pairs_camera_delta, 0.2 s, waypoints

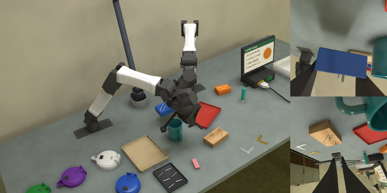R 213 123 1441, 66 35 66, -48 -48 74, 11. L 138 43 1621, -62 77 15, 45 50 -74, 62. Camera 1086, -7 -81 -58

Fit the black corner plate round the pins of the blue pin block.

R: position x=-51 y=-64 z=+40 rotation rx=-1.1 ry=-9.6 rz=-6.6 grip=-9 | L: position x=+10 y=-3 z=-7 rotation rx=+1.5 ry=+8.5 rz=+5.0 grip=-10
